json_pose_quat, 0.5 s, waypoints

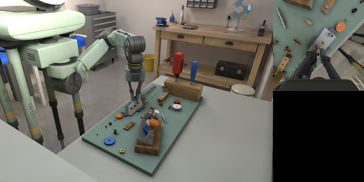R 515 147 930, 0 0 -100, -80 -59 0, 9. Base. Camera 941 -519 1384, -47 75 -47, 84 54 1
{"arm": {"position": [0.515, 0.147, 0.930], "rotation": [0.001, -0.893, 0.450, 0.000], "gripper": 0.009}, "base": [0.000, 0.000, 0.000]}

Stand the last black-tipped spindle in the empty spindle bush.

{"arm": {"position": [0.515, 0.147, 0.931], "gripper": 0.014}}
